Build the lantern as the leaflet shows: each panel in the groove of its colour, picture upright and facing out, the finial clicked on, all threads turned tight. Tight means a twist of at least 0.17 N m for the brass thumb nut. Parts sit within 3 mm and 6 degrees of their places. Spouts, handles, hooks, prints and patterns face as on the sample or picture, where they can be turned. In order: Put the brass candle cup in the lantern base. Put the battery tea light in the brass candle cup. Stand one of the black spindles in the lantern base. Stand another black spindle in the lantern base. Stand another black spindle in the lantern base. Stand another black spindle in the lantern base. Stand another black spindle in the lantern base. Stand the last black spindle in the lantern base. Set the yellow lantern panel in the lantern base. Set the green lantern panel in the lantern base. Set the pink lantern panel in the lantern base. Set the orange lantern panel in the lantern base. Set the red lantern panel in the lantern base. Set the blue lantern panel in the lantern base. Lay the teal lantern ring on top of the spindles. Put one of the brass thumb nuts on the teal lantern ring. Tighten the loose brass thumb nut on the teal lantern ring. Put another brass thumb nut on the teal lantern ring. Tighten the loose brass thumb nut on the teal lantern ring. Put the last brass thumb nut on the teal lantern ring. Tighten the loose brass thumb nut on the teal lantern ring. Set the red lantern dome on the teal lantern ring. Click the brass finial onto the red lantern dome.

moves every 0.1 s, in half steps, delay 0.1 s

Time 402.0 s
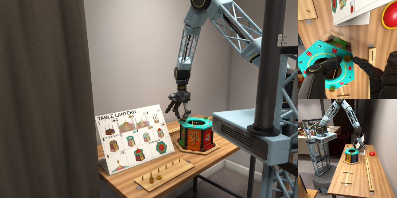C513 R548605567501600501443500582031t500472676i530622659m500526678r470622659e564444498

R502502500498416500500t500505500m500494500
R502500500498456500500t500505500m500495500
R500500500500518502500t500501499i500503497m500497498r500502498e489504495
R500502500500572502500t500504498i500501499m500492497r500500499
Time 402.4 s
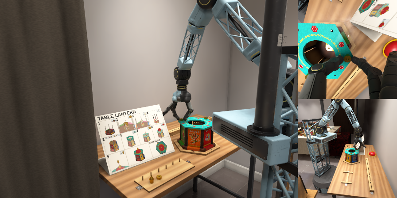C513 R548605568500600500407500537022t500477676i530621660m500522679r470622659e571443503

R500500498500604500500t500507497i500497502m500488495r500496503
R500500500500614500500i500494505m500488496r500493506
R500500500500614500500i500493506r500493505
R500500500500614500500i500495504r500495504
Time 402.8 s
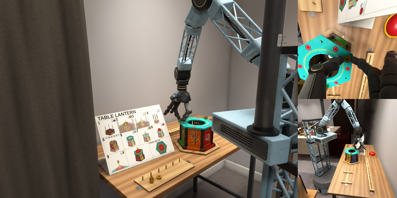C513 R548605568500600500445500583018t500478675i530615665m500520677r470615665e563445498

R500500500500612500500i500495503r500496503e444522467
R500500498500608500500i500496503r500494504
R500500498500608500500t500507498i500496502r500497502
R500500500500608500500i500496503
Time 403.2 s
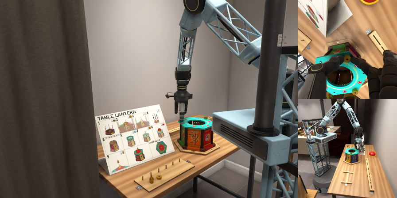C513 R548605567500600500519500598018t500478675i530609669m500519677r470610669e553448492

R500500500500606500500i500499501r500499501e447530471
R500500500500604500500
R500500500500602500500
R500500500500602500500r500501500
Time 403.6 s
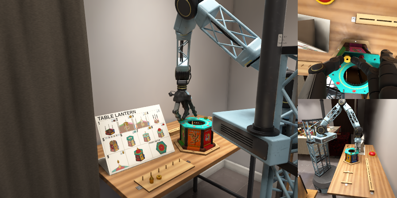C513 R548605567500600500581500559018t500478675i530606672m500519677r470607671e543454486

R500500500500602500500e453536474
R500500500498602500500
R500500500498600500500
R500500500500598500500e459538477
